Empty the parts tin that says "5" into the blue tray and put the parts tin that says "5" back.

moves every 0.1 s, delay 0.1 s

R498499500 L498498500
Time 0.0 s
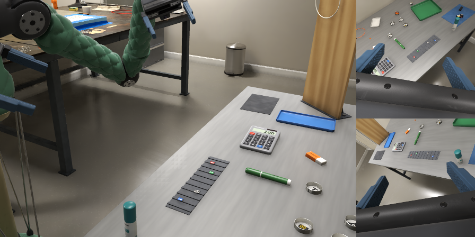C524 R435555405584547526508537408110e330624334 L498542497537553424408531478110e443611609

R498500500 L498499500
R498503500e501505501 L499503500e501504500
R499508500e502511501 L499509500e501510500
R499514500e502516500 L499514500e501515500
R499518500e501519500 L498517500e501518500
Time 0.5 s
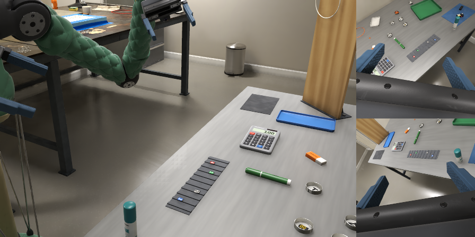C524 R435557405584547526508537408110e330626334 L498545497536554424408531478110e443613609

R498522500e498523501 L498521500e499522500
R498525500e496526503 L498525501e496525500
R498524500e497525502 L498524500e497524500
R498522500e500523501 L498521500e500522500
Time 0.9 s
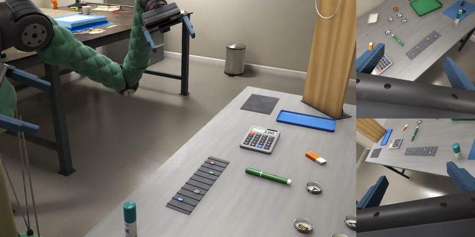C524 R435566405584547526508537408110e329635334 L498554497537553424408531478110e442622609

R499520500e502522500 L499519500e502520500
R499520500e502522501 L499520500e501521500
R499521500e501523501 L498521500e500522500
R498519500e501522500 L498519500e501520500
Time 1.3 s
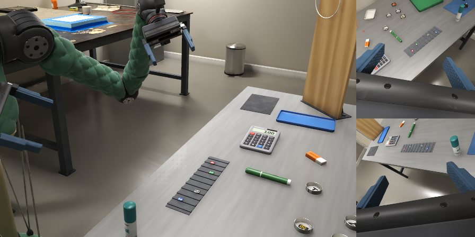C524 R435576405584547526508537408110e329645335 L498563497537553424408531478110e442631609

R498520500e500521500 L498519500e501520500
R498520500e501522500 L499519500e501520500
R499521500e501523501 L498520500e500521500
R499519501e502521501 L498519500e501520501
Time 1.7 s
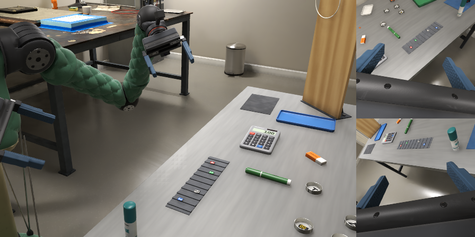C524 R435585405584547526508537408110e329654334 L498572497537553424408531478110e442640609

R499521501e500522501 L498521500e500522500
R499519500e501521500 L499519500e501520500
R499519500e501521500 L499519500e501520500
R498520500e501522500 L499519500e501521501
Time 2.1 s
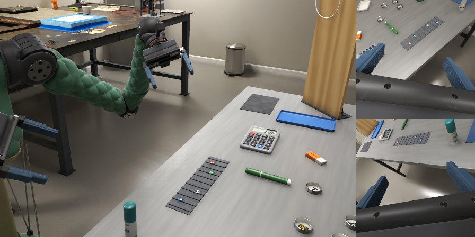C524 R435594405584547526508537408110e329662335 L498581497537553424408531478110e442649609

R498521500e500523501 L499520500e500521500
R498520500e501522501 L498519500e500521500
R499519500e501522500 L498519500e500521500
R499519500e501521500 L498519501e500521500
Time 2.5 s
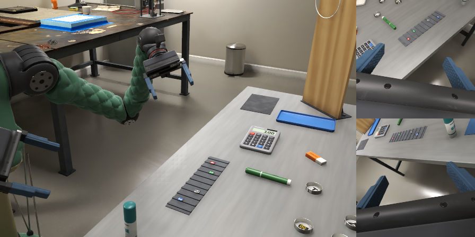C524 R435603405584547526508537408110e329672335 L498590497537553424408531478110e442658609

R499519500e501521500 L499519500e501520501
R499518500e502521500 L499518500e502519501
R499516500e504520499 L499516500e504518501
R499512500e505515499 L499511500e505514501
